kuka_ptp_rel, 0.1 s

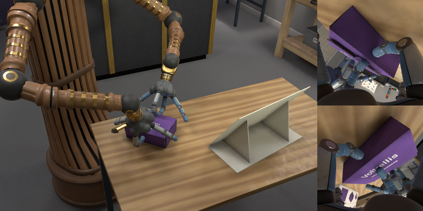R joints 56 69 -108 97 93 -62 -65, 616 -162 65, -11 46 -88, -20 86 48, 48, tips 0 -33 163, 146 0 157, 0 34 163, -145 0 157. L joints 54 53 -109 108 63 -46 -21, 585 -34 62, 15 -66 -74, -17 72 -67, 24, tips 0 22 163, 146 0 158, 0 -21 162, -146 0 157. Torso joints 403. Base. Camera 1301 -1022 1010, -47 66 -59, 82 58 0

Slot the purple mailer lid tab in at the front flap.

R: GRIP(47.8)
R: SET_middle({middle_x 0.2, middle_y 0.1, middle_z -1.0})
L: GRIP(28.0)
